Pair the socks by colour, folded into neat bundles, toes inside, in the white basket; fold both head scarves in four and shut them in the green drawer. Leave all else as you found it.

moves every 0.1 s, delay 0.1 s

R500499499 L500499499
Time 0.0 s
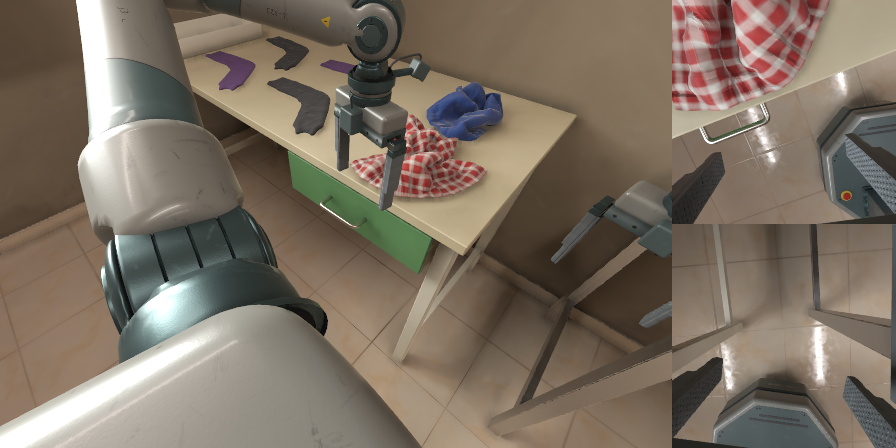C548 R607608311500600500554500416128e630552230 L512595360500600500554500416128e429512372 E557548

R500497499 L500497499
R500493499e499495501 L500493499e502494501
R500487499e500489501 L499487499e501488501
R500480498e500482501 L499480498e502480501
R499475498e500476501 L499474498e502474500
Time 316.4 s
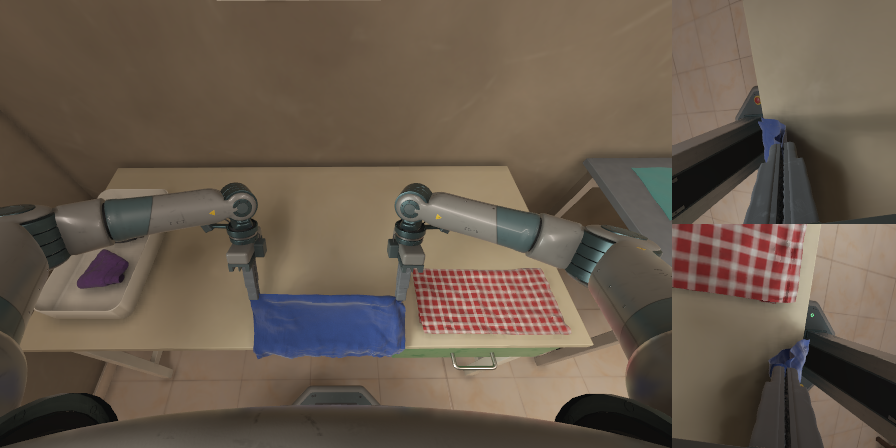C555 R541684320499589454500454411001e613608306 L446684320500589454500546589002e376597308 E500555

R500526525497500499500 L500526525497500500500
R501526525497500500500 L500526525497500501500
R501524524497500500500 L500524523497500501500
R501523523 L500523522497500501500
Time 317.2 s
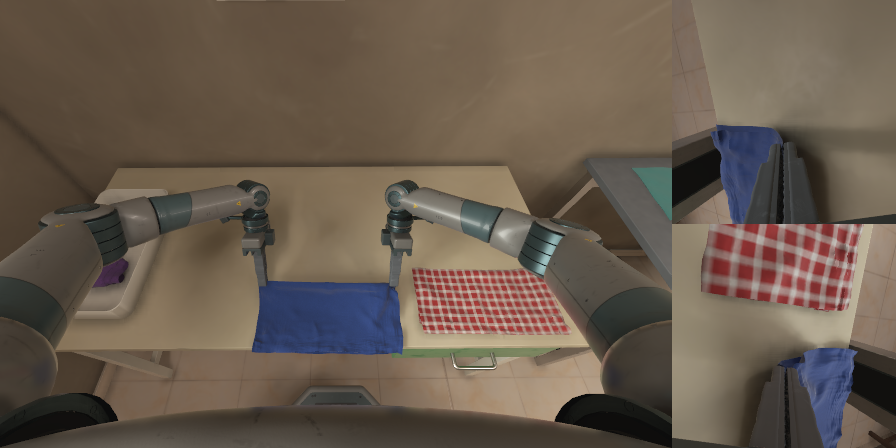C555 R541700336499585447499447415001e597613313 L446700336501585447500553585002e393604315 E500555

R501518521 L500518521
R501515519 L500515520
R501512518500500500500 L500512519500500501500
R500511518 L500511518
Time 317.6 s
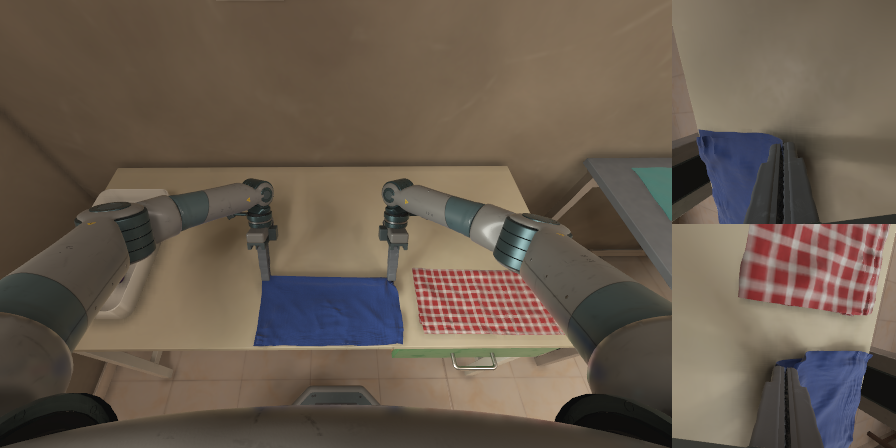C555 R541706343500584445500445416001e587613316 L446707343500584445501555584002e403607318 E500555

R501509517 L500509517
R500506515 L500506515
R500503510 L500503510
hold
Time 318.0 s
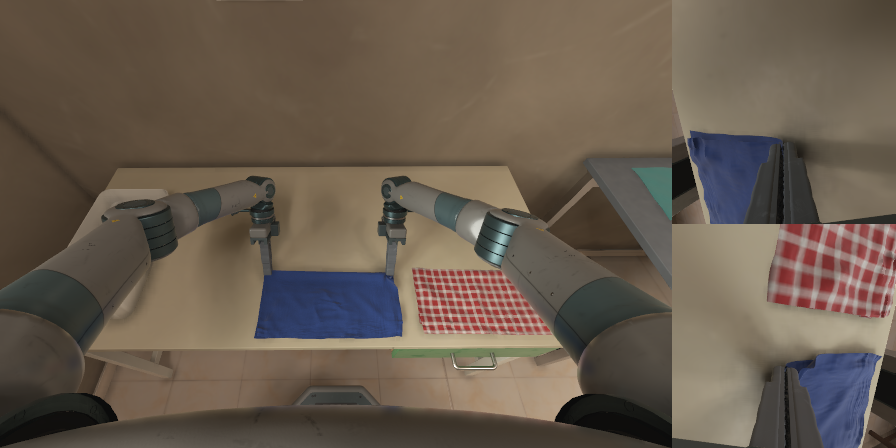C555 R541710348499584445500445416001e578613318 L446710349500583445500555583002e412609320 E500555

hold
hold
hold
hold
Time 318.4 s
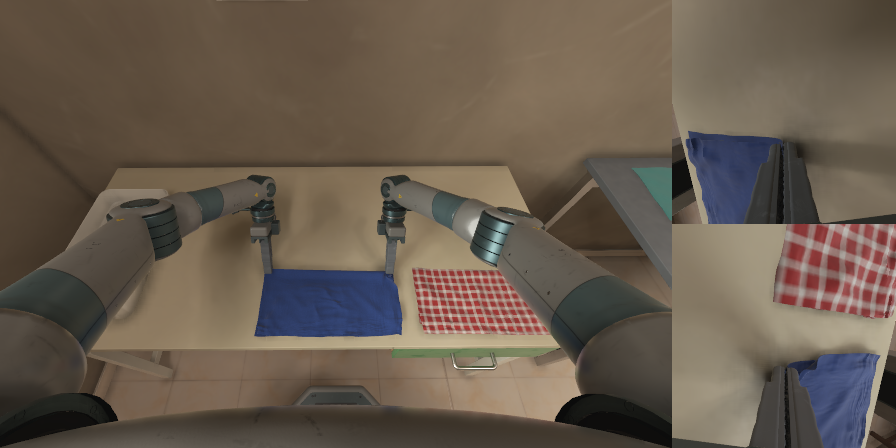C555 R541710349500584445500445416001e576613319 L446710350500584445500555584002e414609321 E500555

hold
R501498499500500500510 L500498499500500500510
R501497499500500500511 L499497500
L500497500501500500500
R500496500501500500504 L500496500501500500504
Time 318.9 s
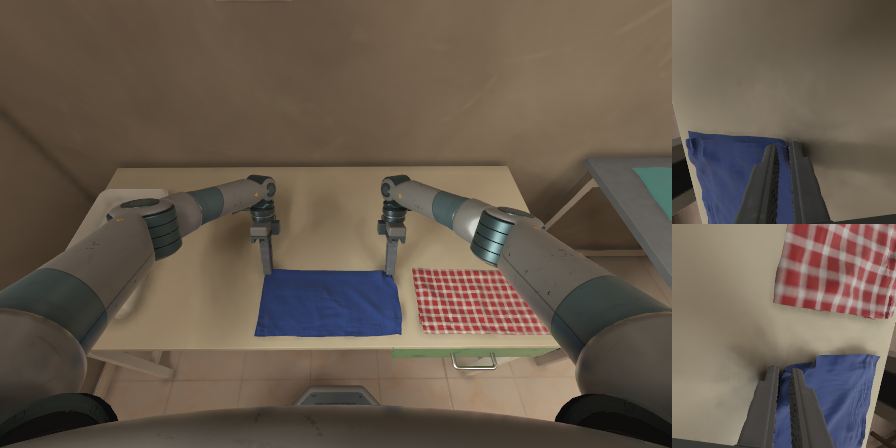C555 R541710349500584445500445416012e577613319 L446710350500584445500555584012e414609321 E500555

R500495501 L500495501
R500493502500500500504 L500494502500500500504
R500493503500500500500 L500493503
R499491504 L501491503
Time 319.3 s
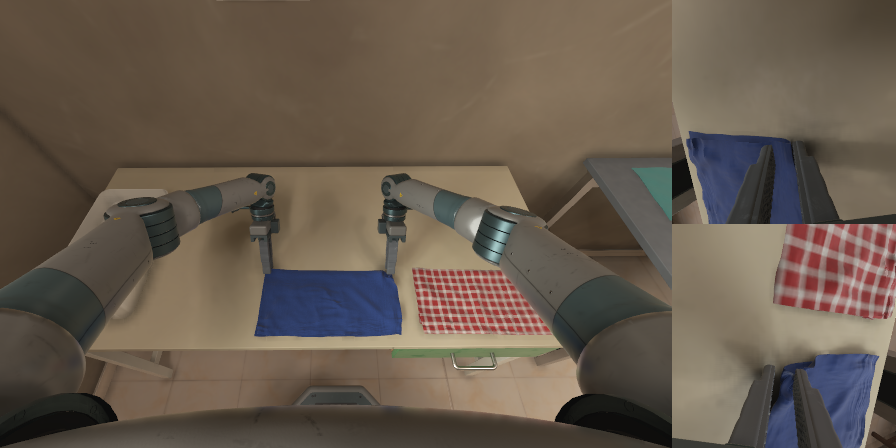C555 R541709350500584446500446416020e577612319 L446709351500584446500554584020e413608321 E500555

R500487507 L500486506
R500481510500500500504 L500481509500500500504
R500477512 L500477512
R501476513501499500500 L501476513501501500500
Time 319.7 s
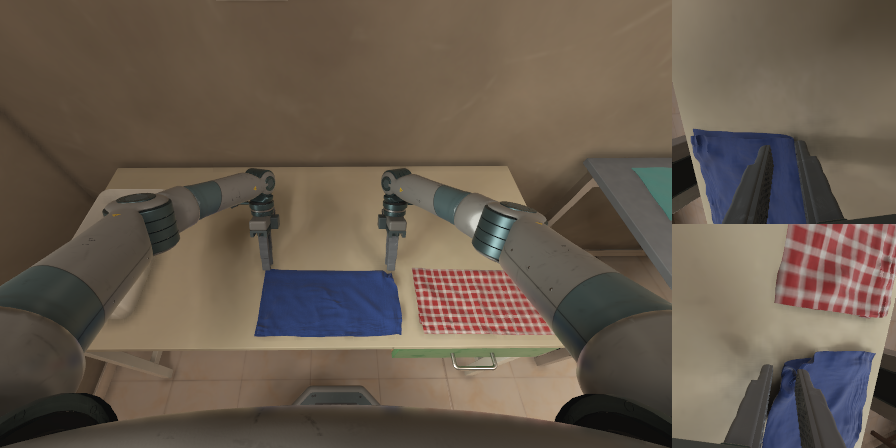C555 R541705352500584446500446416024e577610321 L446705353500584446500554584024e413606322 E500555

R504475513504495500500 L505475513504505499500
R509475512507490501504 L508475512507509499505
R512475511509487502500 L511474512509513498500
R514475511510485502503 L512475511510515498500
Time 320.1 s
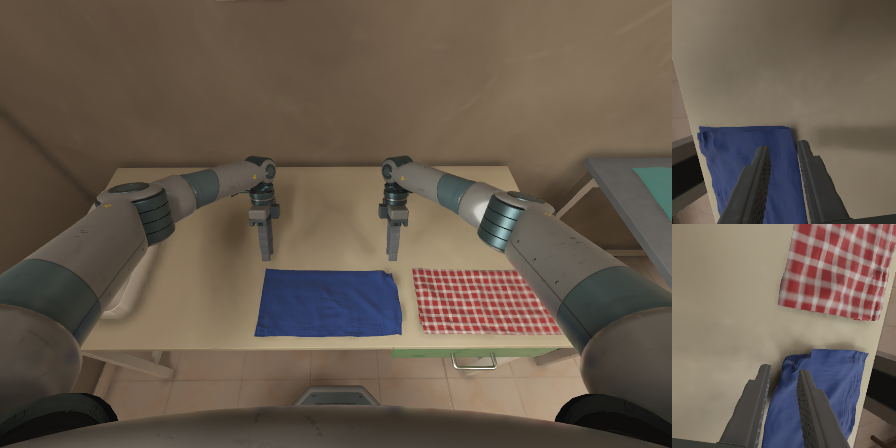C555 R542699356501585448502448415028e580606323 L447699357499585447503553585029e412601324 E500555

R514475511510485503500 L514475512511515497500
R514475511511485502500 L514475512511515498505
R514475511511485502500 L513475512511515498500
R513475512511485502505 L513474512511516497500
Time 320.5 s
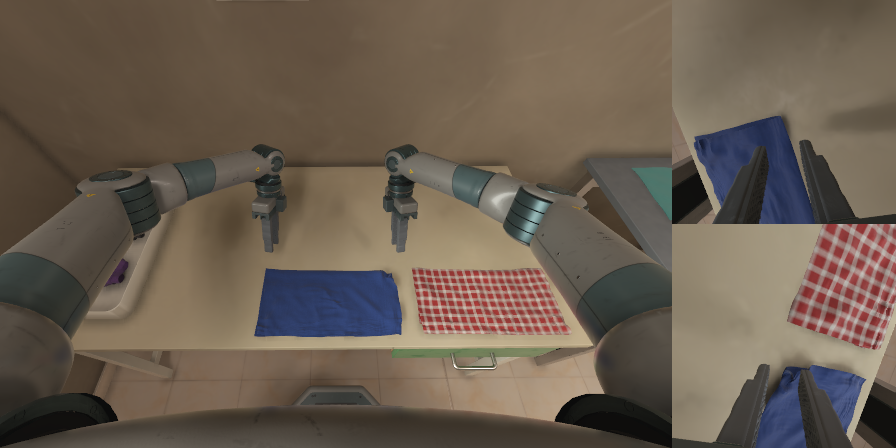C555 R546690361507591460519459411031e590601323 L451690362493591460520541589034e407596326 E500555

R513475511510485503500 L513475512511516497500
R512476511510485503500 L512476511510514497500
R509482507507489502500 L509483507507510498500
L505490504504506499503
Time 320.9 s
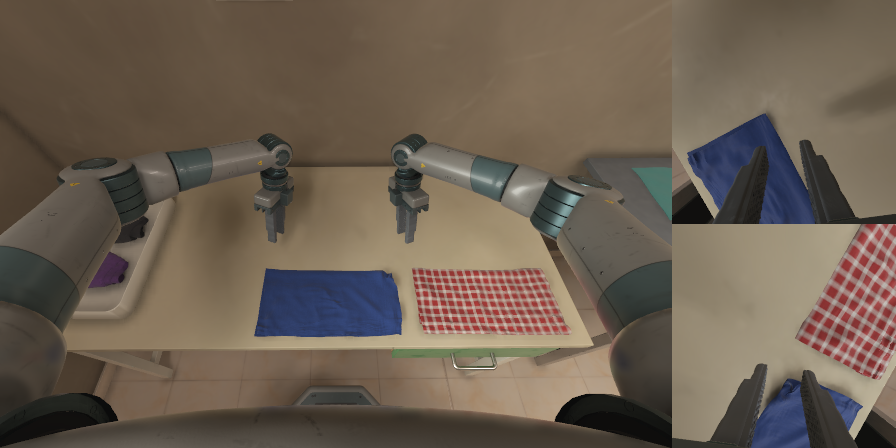C555 R550682365510596473536471411036e599596322 L455682366490596473537529588034e404590328 E500555

hold
hold
L500499499
hold
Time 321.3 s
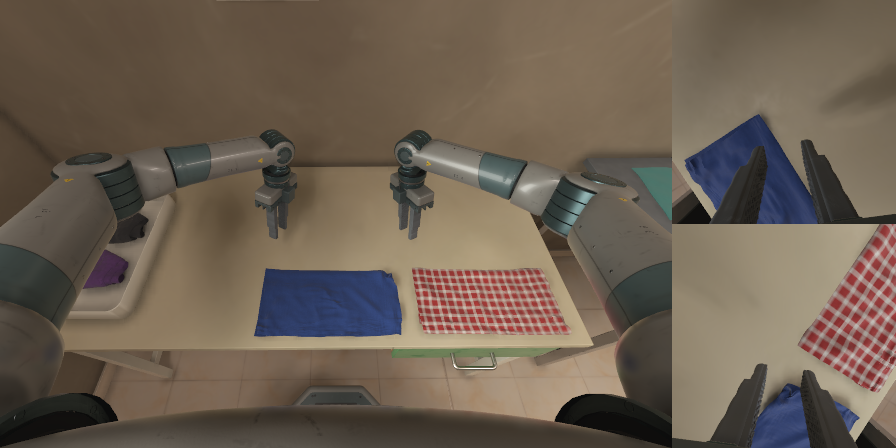C555 R552680366511597477541474412036e602594322 L456680367489597477542526587037e403589328 E500555

hold
hold
R509492503501493501500 L510492502501506499500
R517486507502486503500 L520486506502513497500
R524481510503481504500 L530480509503519496500
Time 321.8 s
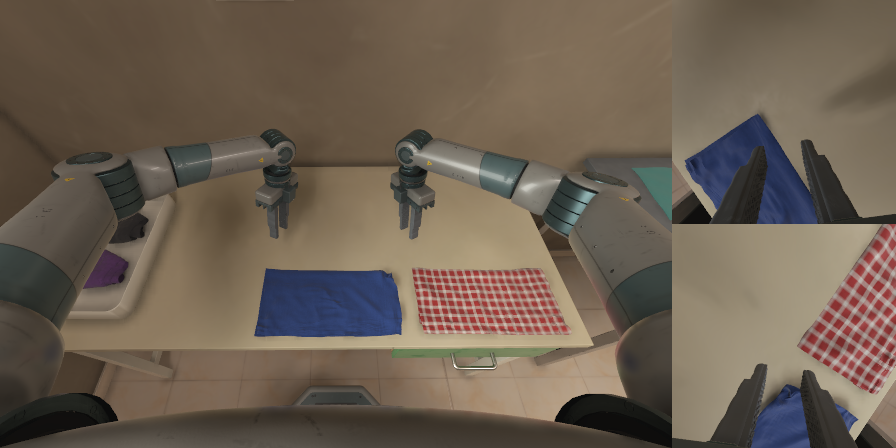C555 R553679367511597477544475414036e602594322 L458679368489597478544525586037e404589328 E500555

R526479510503479505500 L533479510503522496500
R528479510503478504500 L534478510503522496500
R527478510503478504503 L533479510503522496500
R526479510503478504500 L532478511503522495500
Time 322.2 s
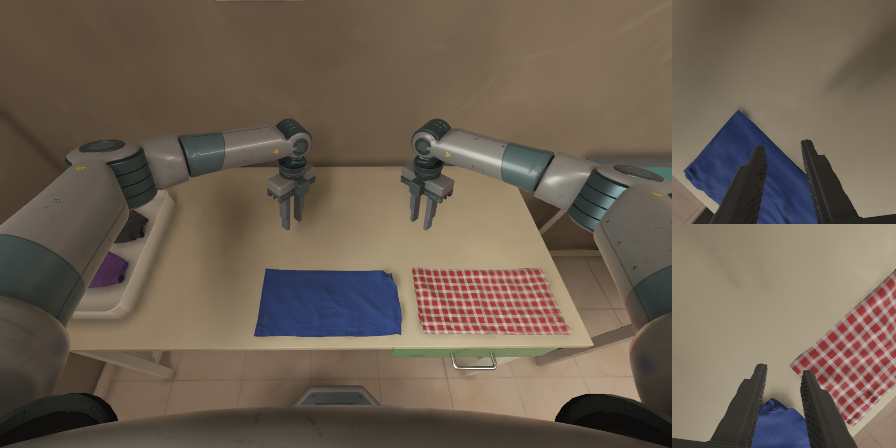C555 R560673370511598483561480424036e609589320 L467674371489598482562521576037e409585331 E500555

R526478510503478505500 L532479510503522495503
R526478511503478505500 L532478510503522495500
R526478510503478504500 L533478510503522495500
R526478510503478504500 L533478510503522495500
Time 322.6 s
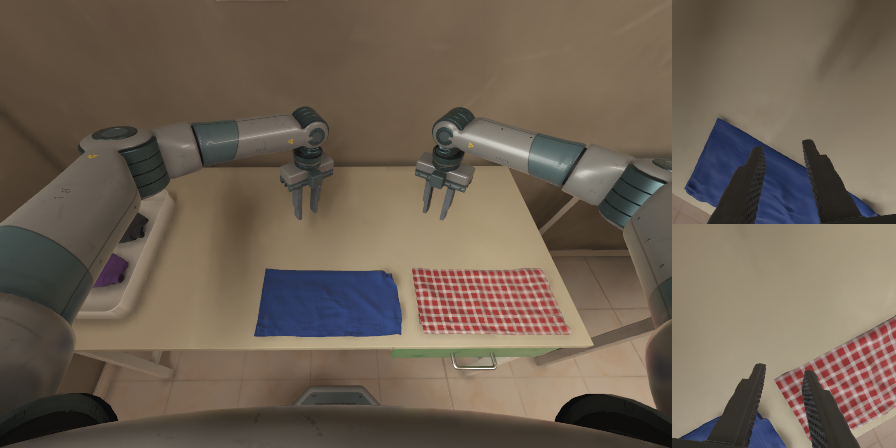C555 R570666374509599489581486443039e617583318 L479666375491599489582514556040e415581334 E500555

R526478510503478504500 L533478511503522495500
R526478510503478504500 L532478511503522495500
R526478510503478504503 L532479510503522496500
R526478511503478504500 L532479510504522496500
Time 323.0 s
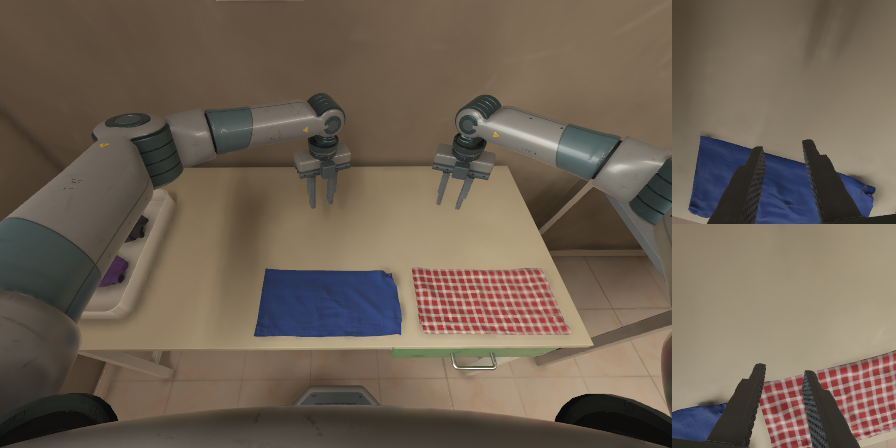C555 R578659378506600494593492465042e624578314 L490659379494600494594508534040e422578337 E500555

R526478510503478505500 L532478510504522495503
R526478510503478505500 L532478510503522495500
R524479510503479504500 L531479510503521495500
R517484507502485503500 L522484507502515497500
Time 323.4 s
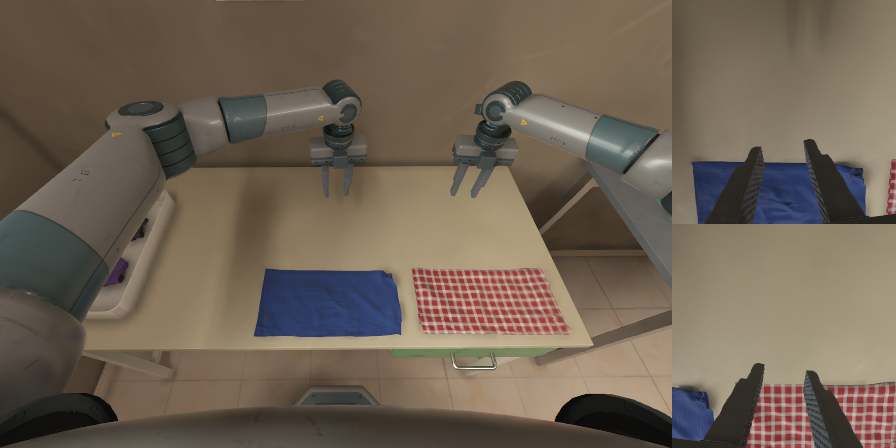C555 R587653382502600499599498489042e630574311 L500653382498600499599502510043e428574339 E500555

R509491503501491501500
hold
hold
hold
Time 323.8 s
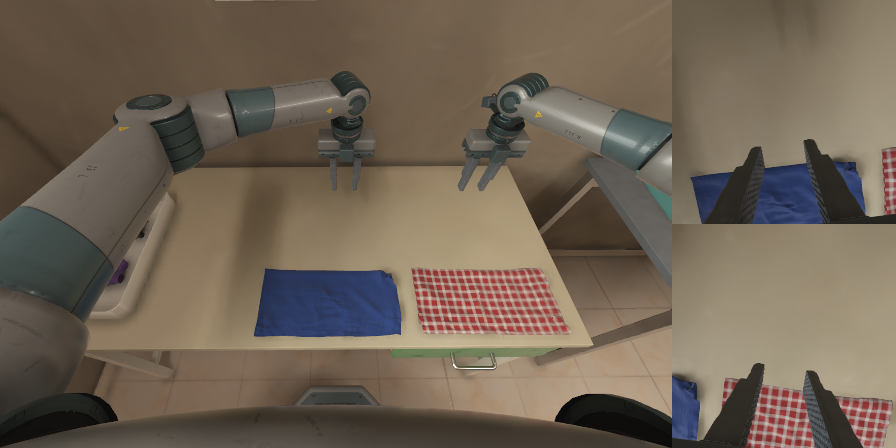C555 R590650383500600500600500499042e632572309 L504650384499600500600501500043e432572339 E500555

hold
hold
hold
hold
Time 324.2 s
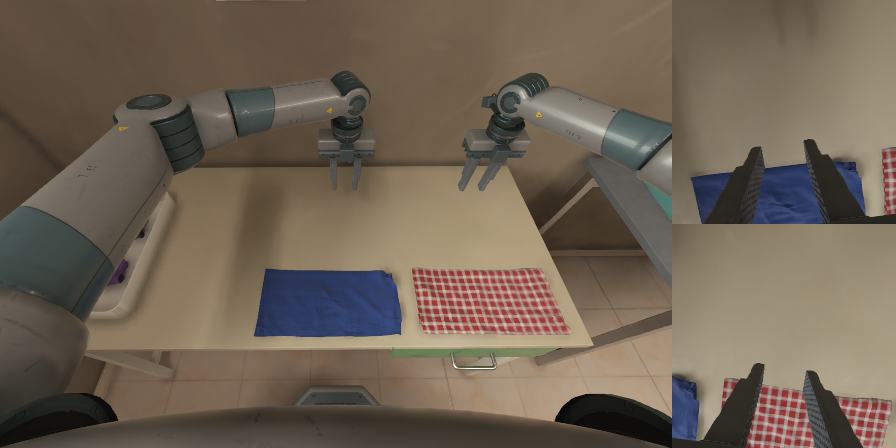C555 R591650383500600500600500499042e632572309 L505650384500600500600500500043e432572339 E500555

hold
R497498499 L498499498
hold
L498499498
hold
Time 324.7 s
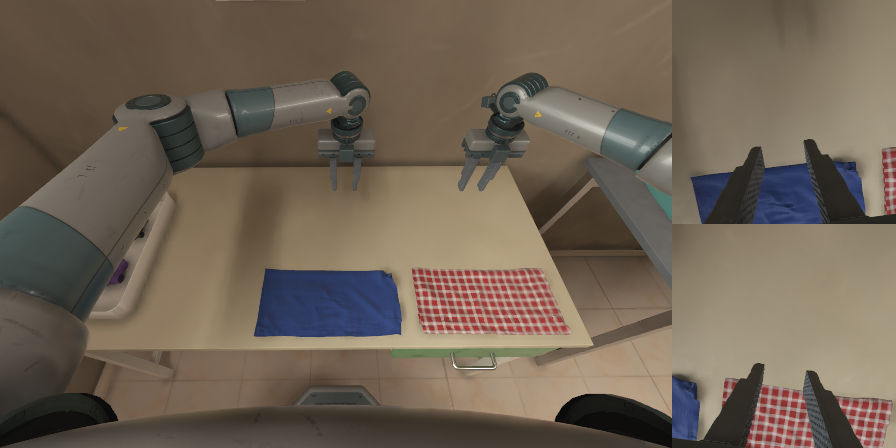C555 R590650383500600500600500499042e632572309 L504650384500600500600500501043e432572339 E500555

hold
B499498500
B495490500
B489480500
B483469500
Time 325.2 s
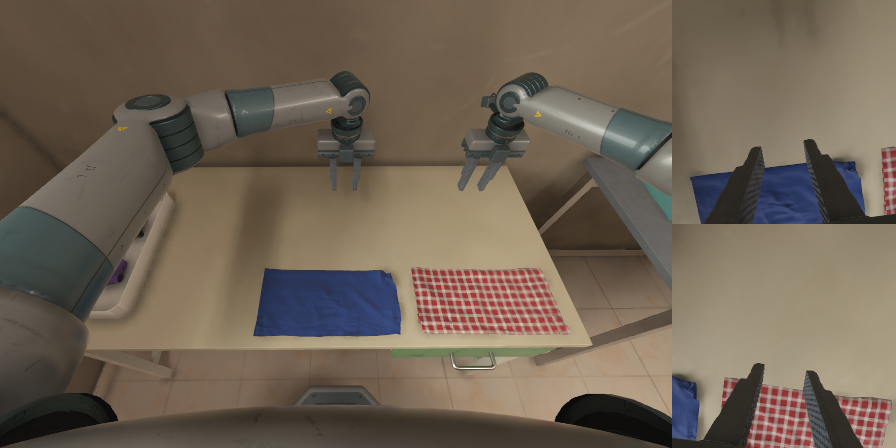C555 R591650383501600500600499499042e633572308 L505650383500600500600500501043e433571339 E500555

L504497496501501500500 B478460500
B474452500
B471447500
R500500499 B469444500
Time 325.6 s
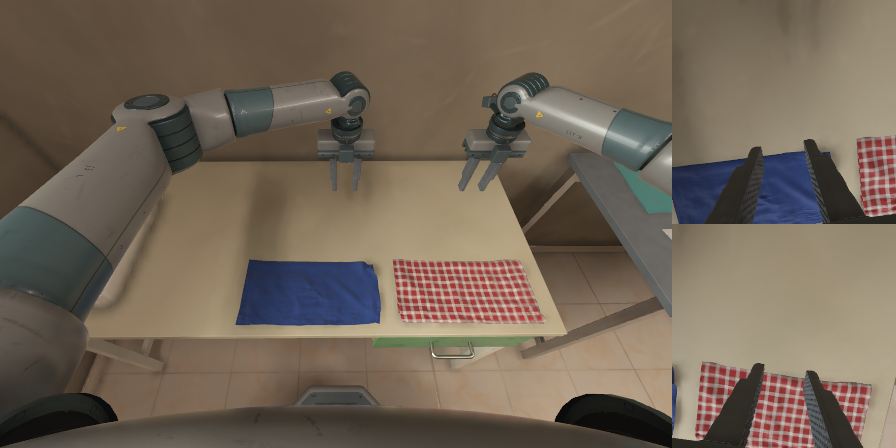C555 R591650383500600500600500499042e633572308 L505650383500600500600500500043e432571339 E500555

B468443500
B469444500
B471447500
B474451500
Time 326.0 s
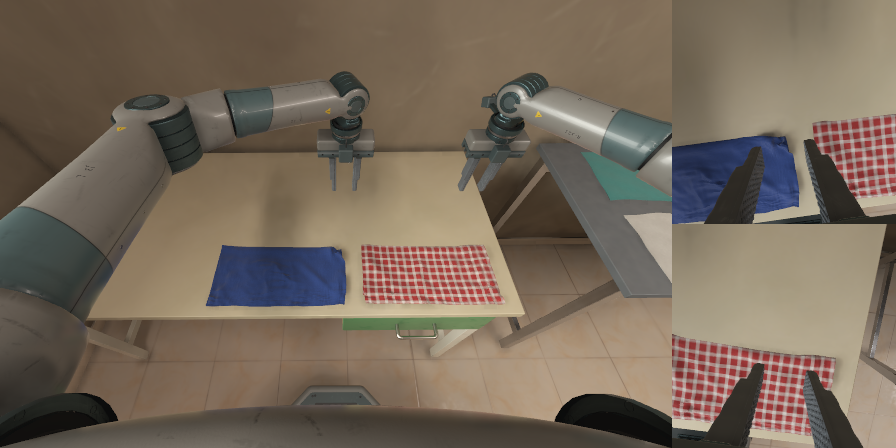C555 R590650383500600500600500499042e632572309 L504650384500600500600500500043e431572339 E500555

B477458500
B482466500
B487476500
B493487500
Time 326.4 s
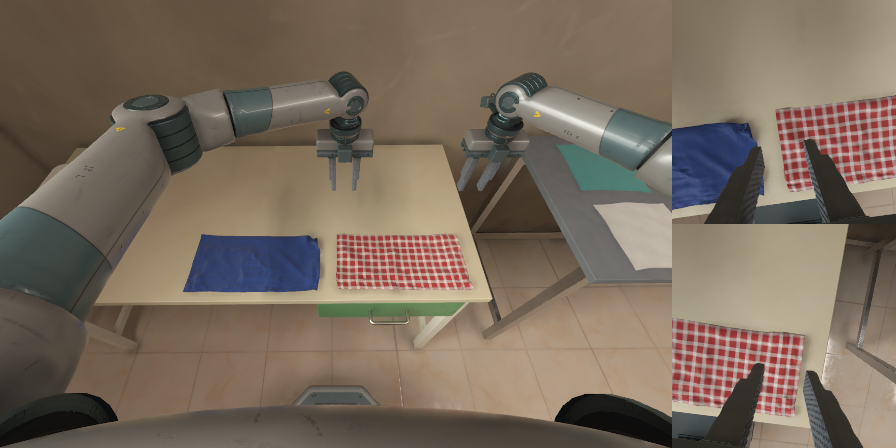C555 R589650384500600500600500499042e630572310 L503650384500600501600500500043e429572340 E500555

hold
hold
hold
hold
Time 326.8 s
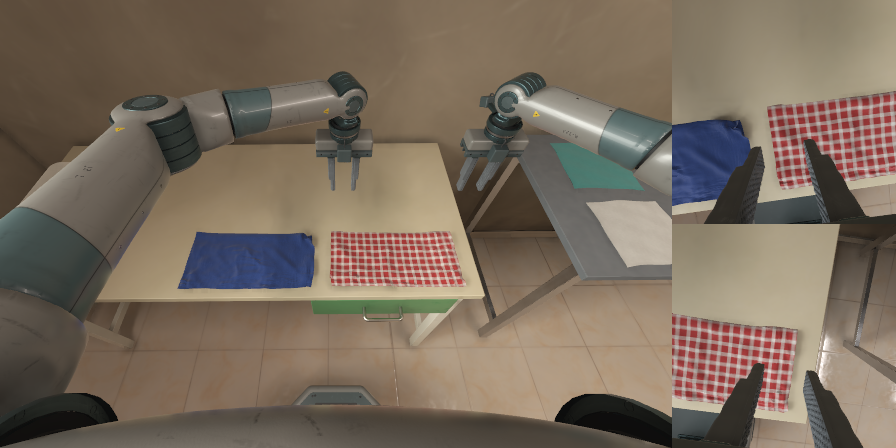C555 R589650384500600500600500499042e630572310 L503650384500600501600500500043e430572340 E500555

hold
hold
hold
hold
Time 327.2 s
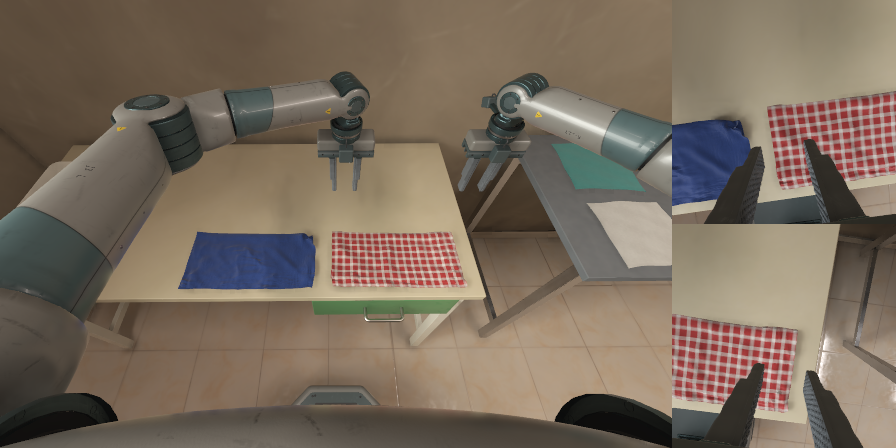C555 R590650383500600500600500499042e632572309 L504650384500600500600500500043e432572339 E500555

hold
hold
hold
hold
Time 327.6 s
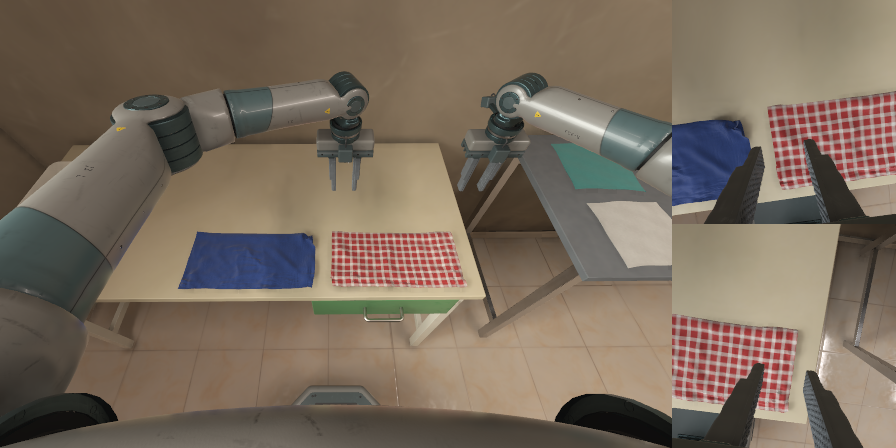C555 R590650383500600500600500499042e632572309 L504650384500600500600500500043e431572339 E500555

hold
R499502499e496504503 L499502499e503504500
R498507499e496510503 L498508499e503510500
R498515499e496518503 L498516499e503518500
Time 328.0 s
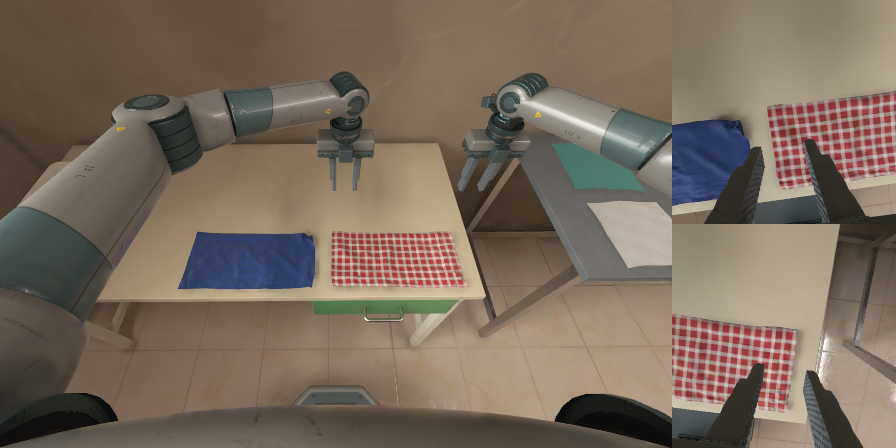C555 R590650383500600500600500499042e632572309 L504650384500600500600500500043e431572339 E500555

R498523499e497525503 L498523499e503525500
R499530499e497530503 L499530499e504530500
R499533499e496533503 L499533499e504533500
R499532499e497533502 L499533498e504533500
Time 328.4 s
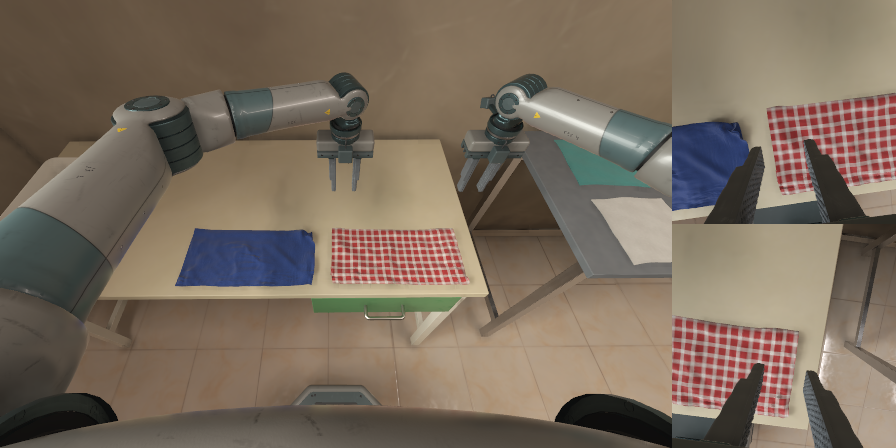C555 R590651383500600500600500499042e632572309 L504650384500600500600500500043e431572339 E500555

R499531498e497533502 L499532498e503533500
R499529498e497532502 L499529498e503532500
R499528498e497531502 L499528499e503531500
R499528499e497530503 L499528499e504530500
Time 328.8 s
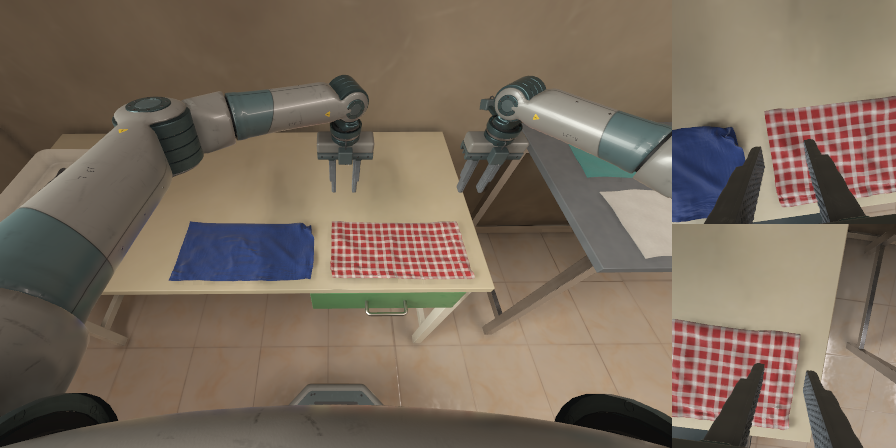C555 R590652383500600500600500499042e632574309 L504652384500600500600500500043e431574339 E500555

R499528499e497530503 L499528499e504530500
R499528499e497530503 L499528499e503530500
R499528499e497531503 L499528499e503531500
R499527499e497531503 L499528499e503531500
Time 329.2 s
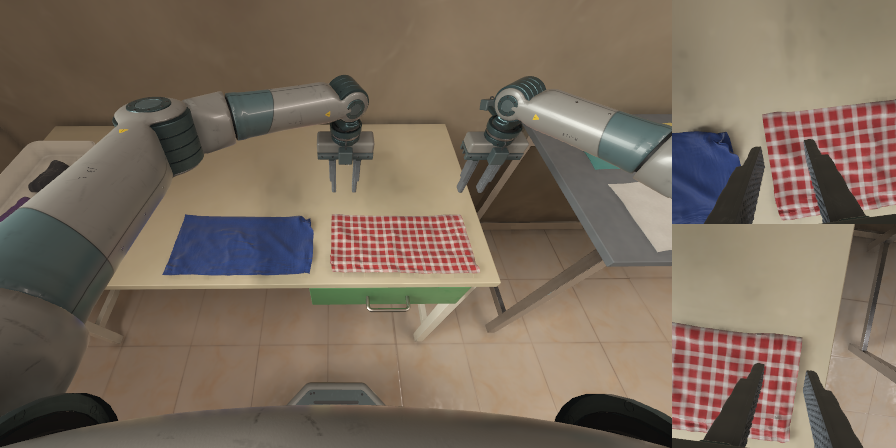C555 R590652383500600500600500499042e632572309 L504652384500600500600500500043e432572339 E500555

R499524499e497530502 L499525499e503529500
R499518499e498525502 L499519499e502524501
R499511499 L499511499e502516500
hold
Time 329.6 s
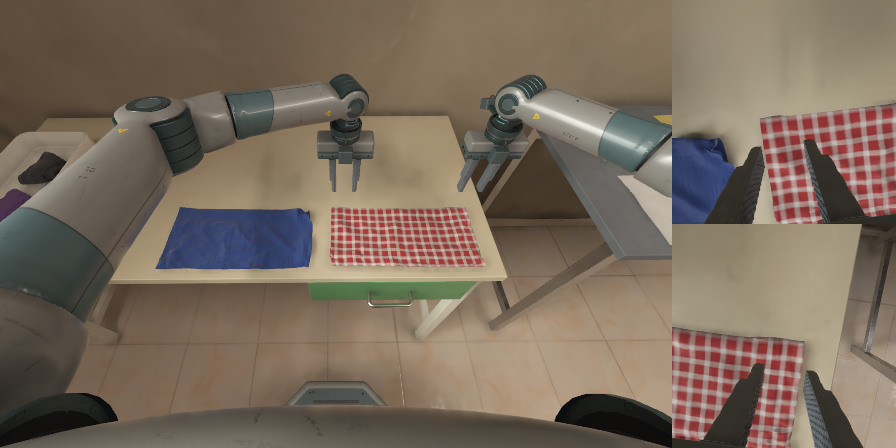C555 R590651383500600500600500499042e632572309 L504651384500600500600500500043e431572339 E500555

hold
hold
R499511499500500500497 L498511499500500500497
R499522500 L497523500500500500496
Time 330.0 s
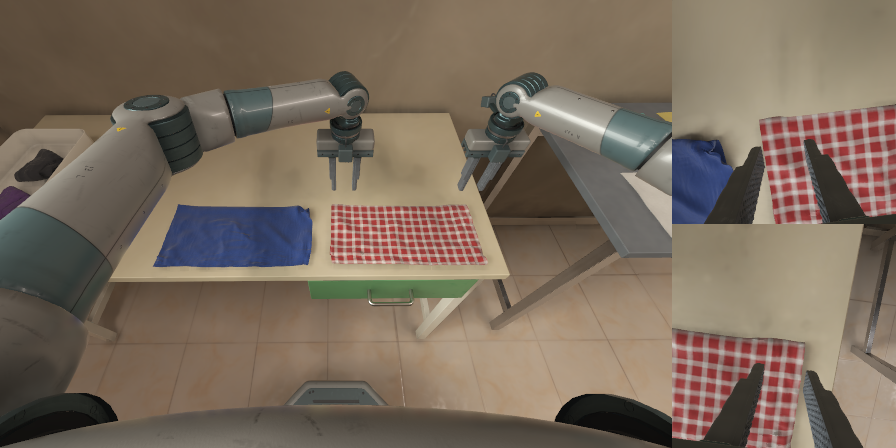C555 R590650384500600500600500499042e632572309 L504650384500600500600500500043e431572340 E500555

R499532501 L497533500
R499535502 L497535501
R498535502 L497535501500501500500
R498534501 L497535500
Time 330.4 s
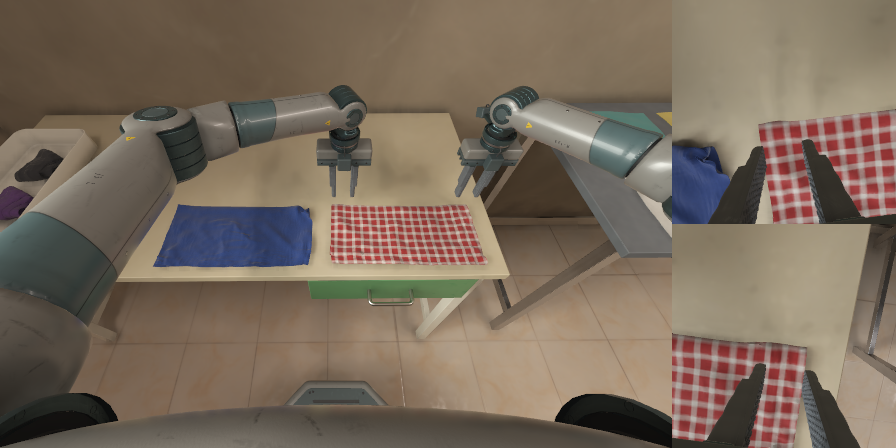C555 R590659384500600500600500499039e630576310 L504658384500600500600500500039e433576338 E500555

R499529500500500500497 L497530499
R499523500 L498524499500500500497
R499519499 L498519499
R499515499 L499516499
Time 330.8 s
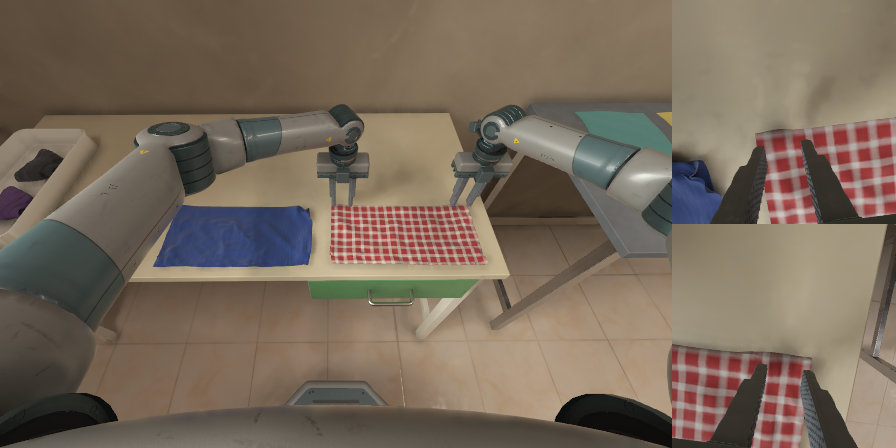C555 R590669385500600499600500499036e627580310 L503669385500600500600500499036e435582337 E500555

R500511498 L499511499
R499505499
hold
hold
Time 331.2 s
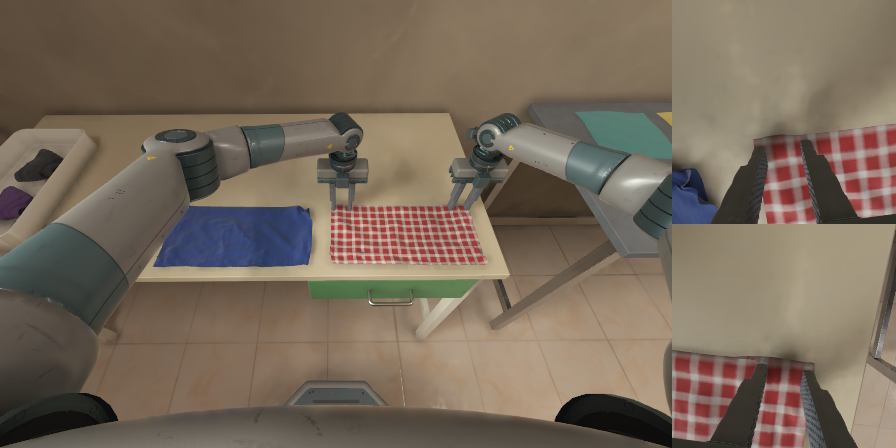C555 R590673384500600499600500499036e626583311 L503673385500600500600500499036e436584336 E500555

hold
R499499499
R499500499 L499501499
R499501499 L499502499
L499503498
L499503498
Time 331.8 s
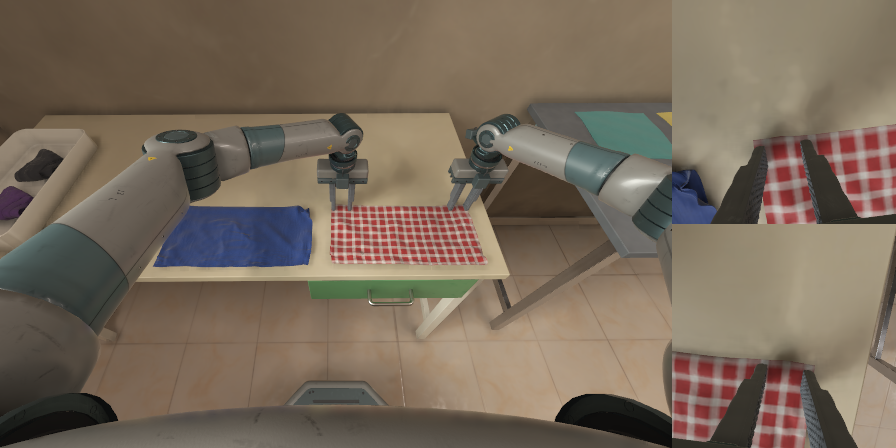C555 R590674385500600500600500499036e626583311 L503674385500600500600500499036e436584336 E500555

R499500499 L499503499
R499501499501500500495 L500503499500500500494
R498501499 L501504499
R496500499500500500495 L502503499500500500493
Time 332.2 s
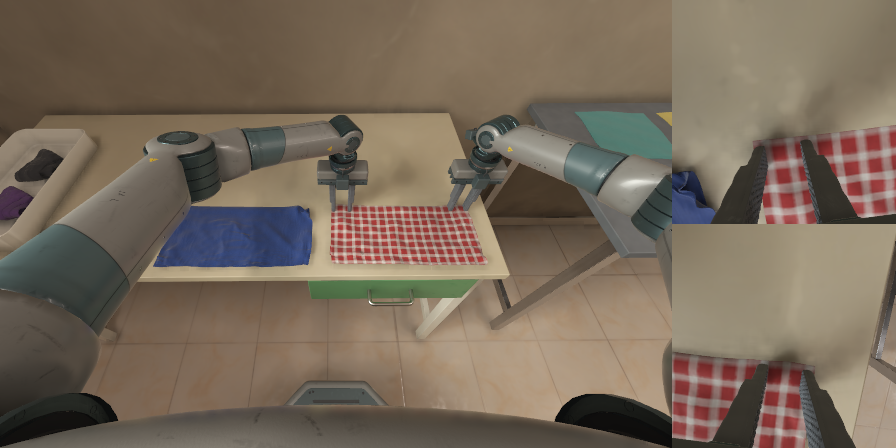C555 R590674385500600500600500499031e626583311 L503675385500600500600500499032e436585336 E500555

R496500499 L503503498
R495501499500500500495 L504502498500500499495
R495501499 L504502498
R495501499500500500493 L503502498500500499494
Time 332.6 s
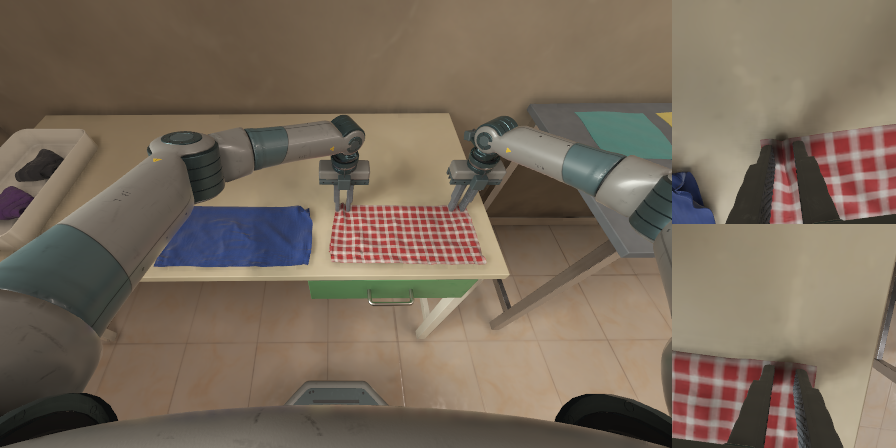C555 R589675385500600500600500499021e625583311 L504675385499600500600501499020e438585336 E500555

R495501499 L503502498
R495501499500500500495 L503502499500500500495
R495501499 L504502499
R495501499500500500497 L504502499500500500497
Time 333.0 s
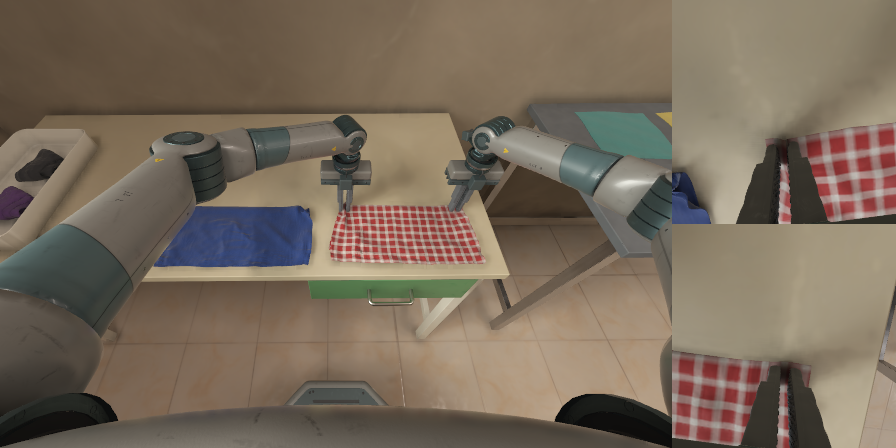C555 R588675385500600500600500499009e625584312 L505675385500600500600500499009e439585336 E500555

R495501499 L504502499
R495502499500500500495 L503502498500500500495
R495501499 L503502498
R496501499 L503502498
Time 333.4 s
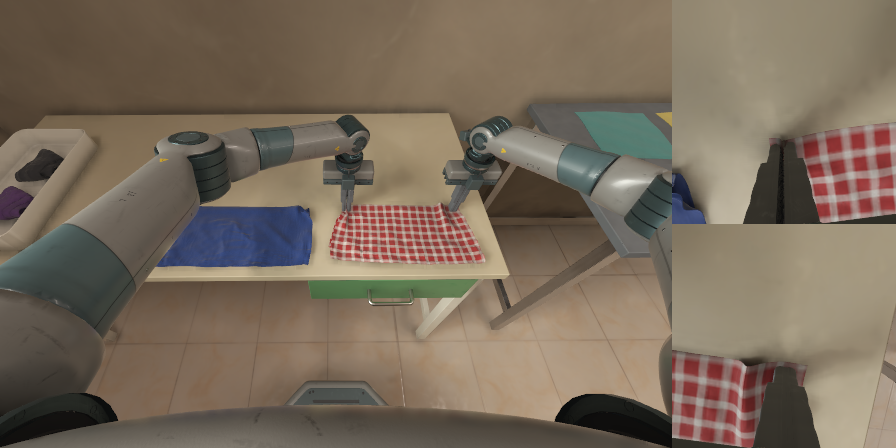C555 R586675385500600500600500499000e624584312 L507675385499600500600501499002e441585336 E500555

R497502499
hold
hold
R499501499 L499503499
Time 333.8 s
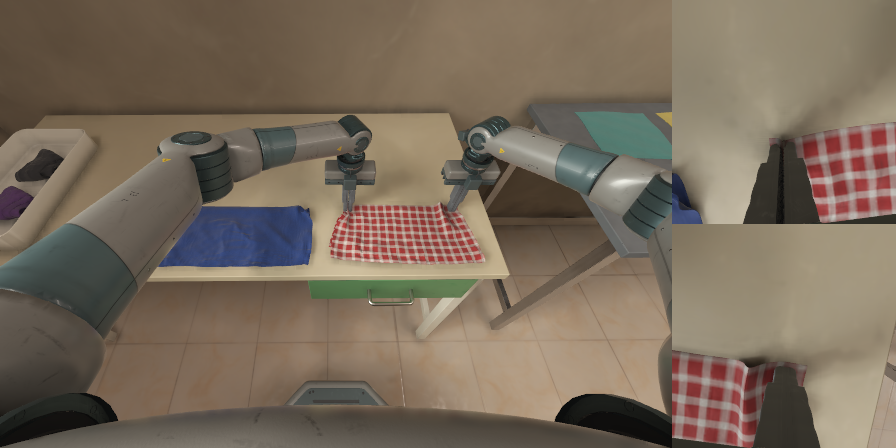C555 R586675385500600500600500499000e624584312 L507675385499600500600501499002e442585336 E500555

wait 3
R499495499500500500510
R499490499500501500520
R499485499
R499483500500501500511
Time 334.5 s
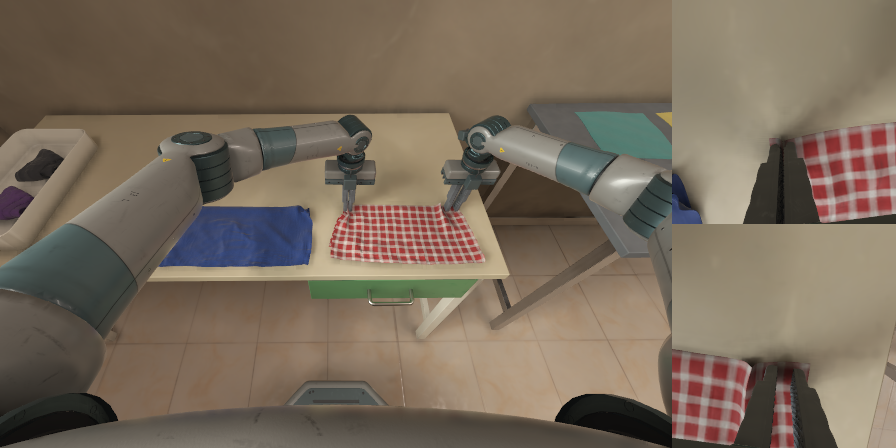C555 R585674385500600500600500499020e624584312 L508675385499600500600501499002e442585336 E500555

R498487500
R497493500500500500511
hold
R497499500
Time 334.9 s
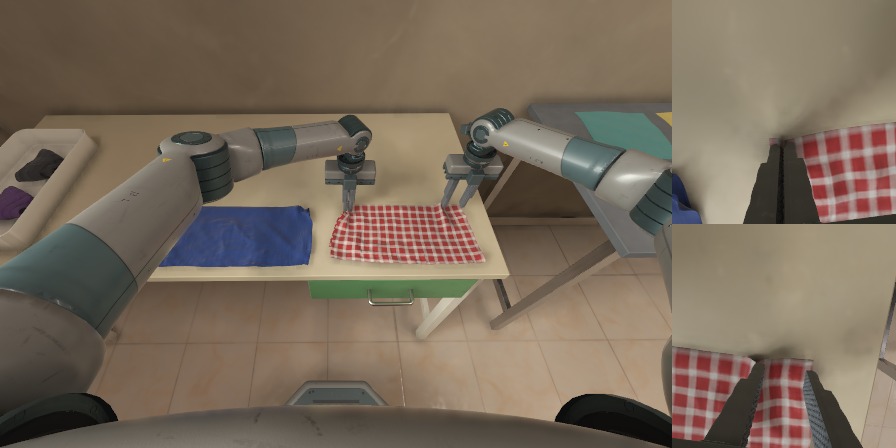C555 R585670385500600500600500498042e625582312 L508675385499600500600501499002e442585336 E500555

R498502500
R498506499
R499510499
R499511499
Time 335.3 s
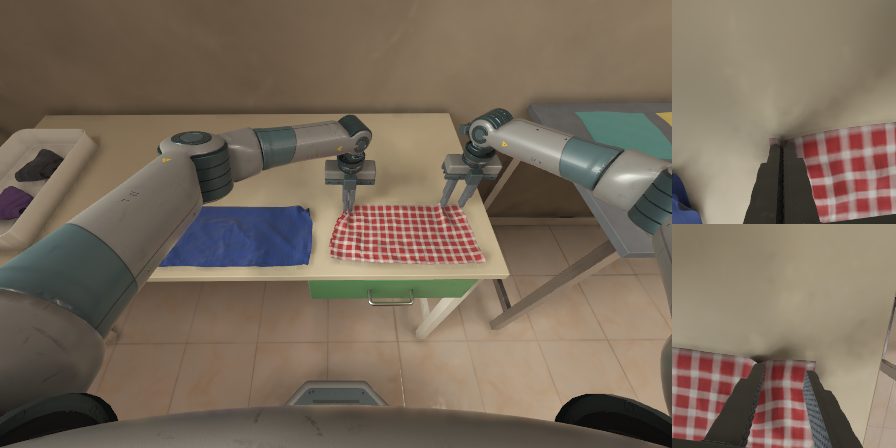C555 R585670385500600500600500499042e624582313 L508675385499600500600501499002e442585336 E500555

hold
R499504499
hold
hold
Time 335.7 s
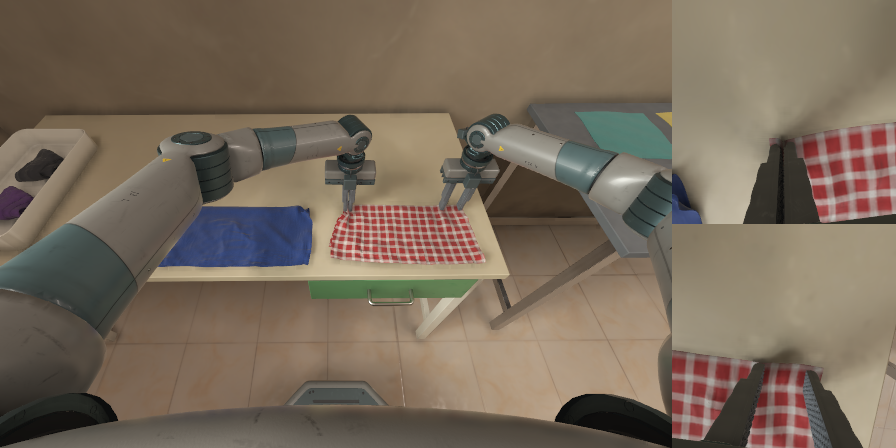C555 R585674385500600500600500499042e624583313 L508675385499600500600501499002e442585336 E500555

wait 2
R499500500
R499501500
R499502500
R499502499
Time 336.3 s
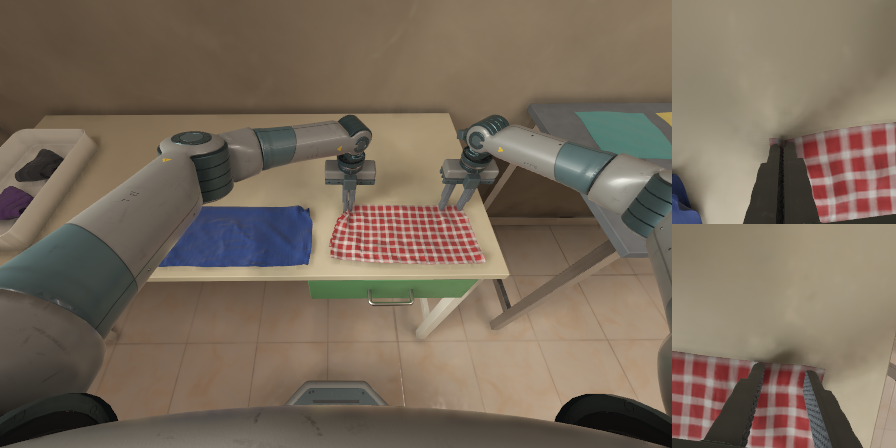C555 R585674385500600500600500499042e624584313 L508675385499600500600501499002e442585336 E500555

hold
R500502499500500500493
hold
R500502499
